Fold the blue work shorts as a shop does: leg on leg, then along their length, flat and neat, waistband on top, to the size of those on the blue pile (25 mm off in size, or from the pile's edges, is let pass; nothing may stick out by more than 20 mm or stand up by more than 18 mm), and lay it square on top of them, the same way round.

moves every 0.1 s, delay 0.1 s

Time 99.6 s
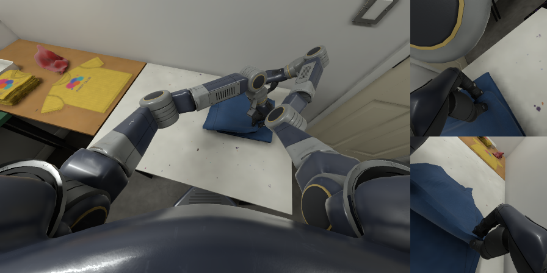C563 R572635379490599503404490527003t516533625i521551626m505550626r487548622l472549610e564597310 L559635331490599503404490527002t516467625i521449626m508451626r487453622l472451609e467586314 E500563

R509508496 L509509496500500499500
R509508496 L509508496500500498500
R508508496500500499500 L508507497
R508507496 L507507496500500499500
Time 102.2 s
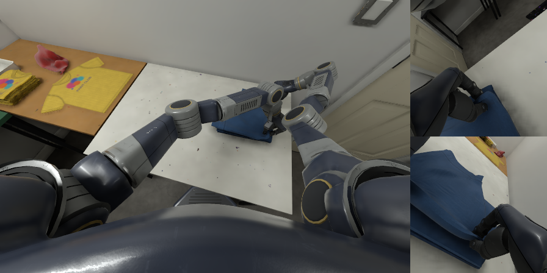C563 R588645374487599503404487526003t516532625i521551626m505550626r487548622l472549610e578594308 L575646327487599504404487527002t516467625i521449626m508451627r487453622l472451609e486585306 E500563

R506502497500501501500 L505502497500500501500
R505502497 L505501497
R504502498500500500500 L504501498500500500500
R502502498
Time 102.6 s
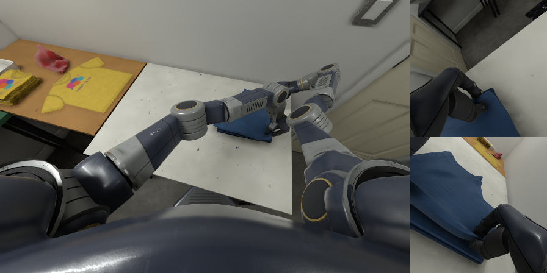C563 R590645374485599504405485527003t516532625i521551626m505551626r487548622l472549610e580593308 L577646326486599504405485527002t516467625i521449626m508451627r487452622l472451609e490583304 E500563

L500501498500500500500
hold
hold
hold
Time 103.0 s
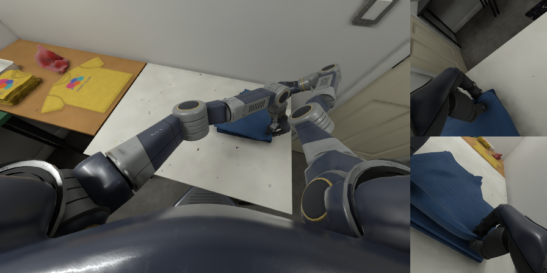C563 R591645374485599504405484526003t516532625i521551626m505551626r487548622l472549610e581593308 L577646326485599504405484526002t516467625i521449626m508451627r487452622l472451609e491583304 E500563

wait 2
R501500498499500498500t502531487i498482492m499491495r500502500l500502500 L501500498500500498500t503469487i498518492m497510494r500498500l499498500
R503499497499500497500t501515494i499498498m499504498r500511501l498511501 L502498498499500497500t501485495i500502498m496498498r500492500l498492501
R503498497499500496500t499495499i500514500m499520501r500521501l499523501 L502497498499500496500t499505499i501485500m496482499r499482501l498480501
R502498498499500496500t499488500i500520500m501521500r500521500l501523500 L502497498499500496500t499513500i499480500m498481500r500481500l500479500
R502497498499500496500t499484501i500518499m501518499r501514499l502514499 L502498498499500496500t499517500i499481499m499485499r501488499l501486499
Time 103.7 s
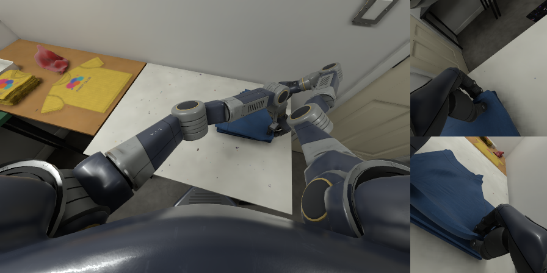C563 R592645373488599503404488527008t516534623i521556626m504558626r487559623l470560611e579593307 L578645325488599504404488527007t516466624i522444626m505444626r487443622l470442610e489584304 E500563

R502497497499500496500i500513499m500507499r501507499l502506499 L502498498499500496500m499490499r501491499l501492499
R501498497499500496500t500497500i500505500 L501498498499500496500t500504500i500497499m499495499r501494500l501495499
R501498498499500497500i500501500m500499500 L502498498499500497500t500499500l501497500
R502498498499500497500i500499500m500499500 L502499498499500497500i500501500r500498500
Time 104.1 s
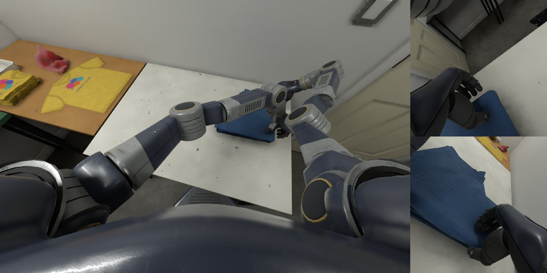C563 R593645373494600502404494527041t515519624i521575625m504574625r488573622l473575610e578594307 L580645325494600502404494527040t515482624i521426625m504427625r487428621l472426609e488585304 E500563

R503498497499500497500t500501500 L503499498499500496500
R503498497499500496500 L503499497500500496500e499499502
R503498497499500496500 L502499497500500497500e500499501
R502499497499500497500 L502498498499500497500
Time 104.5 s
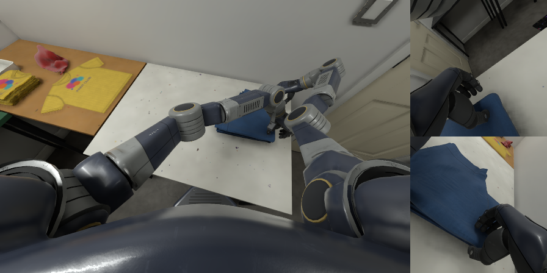C563 R595644372499600500404499527039t515520624i521574625m504573625r488574622l473575610e578594307 L582644324499600501404499527039t515480624i521426625m504426625r488426621l472424609e487586305 E500563

R502499497499500497500 L503499498499500496500
R503498498500500496500 L503499498499500496500
R503498498500500496500 L502499498499500496500t500499500
R503498497499500496500 L503498497499500496500t500498500
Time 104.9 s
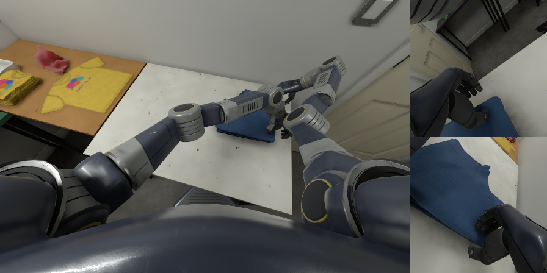C563 R597644371504600499404504527038t515520624i521574625m504573625r488574622l473575610e578595307 L584644324504600499404504527039t515480624i521426625m504426625r488426621l472424609e487587304 E500563

R503498497499500496500 L503498497499500496500t500498501
R503499498499500497500 L503499497499500497500
R503499498499500497500 L503499498499500497500
R504498497499500496500 L503499497499500496500
